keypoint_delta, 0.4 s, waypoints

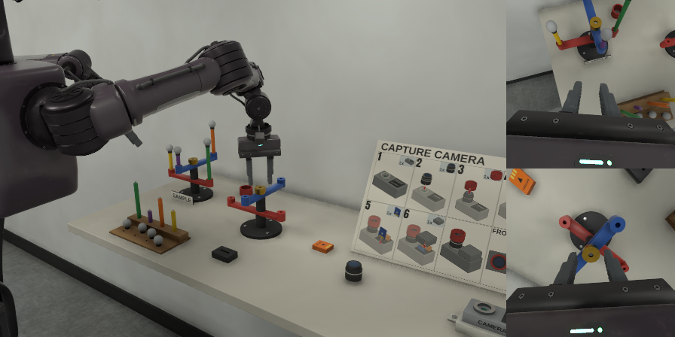R 6 478 1285, 1 100 1, -99 1 -11, 42. L -371 409 1469, 45 84 28, 53 0 -85, 28. Base. Camera 1483, -1 33 94, 100 3 0

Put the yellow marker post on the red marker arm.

R504496466504494543522505493 L563519375505497499507497500 B500500500
